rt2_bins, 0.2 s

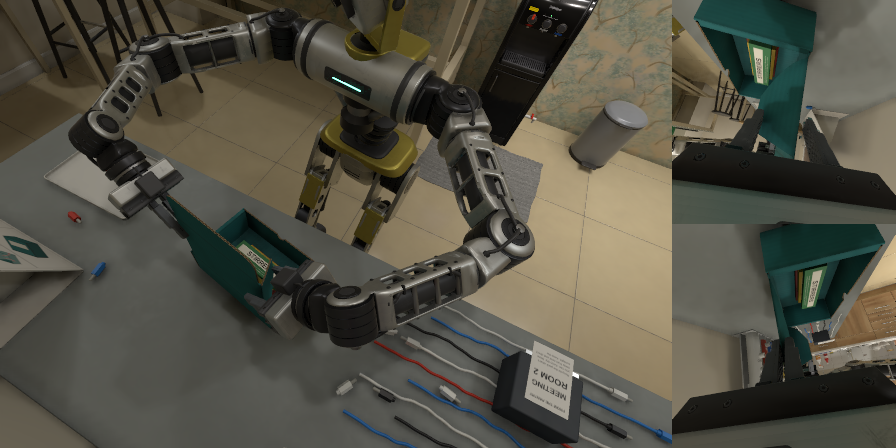R 537 -62 1027, 2 77 -64, -100 3 0, 5. L 533 130 1028, -2 -77 -64, 100 -4 1, 56. Base. Camera 684 328 1579, -49 -26 -83, -57 82 8

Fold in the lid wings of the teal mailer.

0 121 128 128 128 111 129 246 127 151 137 129 128 128 126 128 128 128
